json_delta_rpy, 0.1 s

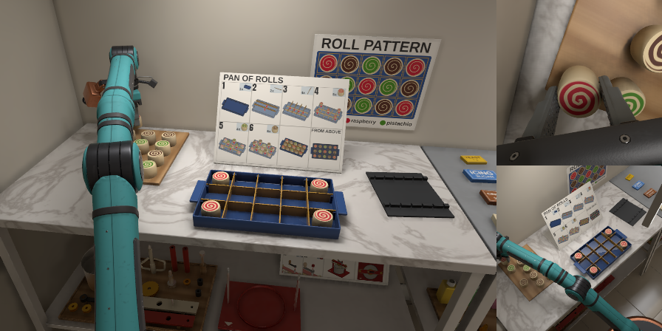R 1009 279 67, 0 0 -100, -84 -55 0, 46. Base. Camera -149 -205 599, 85 4 -52, 6 -100 2

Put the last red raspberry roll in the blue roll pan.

{"arm": {"position": {"x": -11.3, "y": -14.2, "z": 8.2}, "rotation": {"roll": 0.2, "pitch": -0.2, "yaw": 0.3}, "grip": 0.40}}
